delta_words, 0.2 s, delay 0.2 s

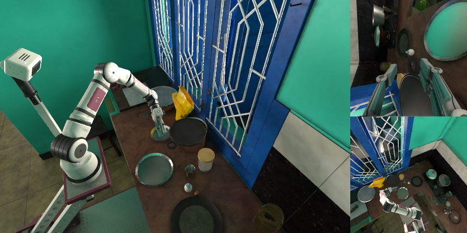R -111 881 805, 32 51 -80, -34 85 40, 51. Camera 1880, -3 68 73, 100 4 0

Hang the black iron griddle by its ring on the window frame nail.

R left 5 down 23 away 6 tipnear 12 cw 1 tipright 9 close 10
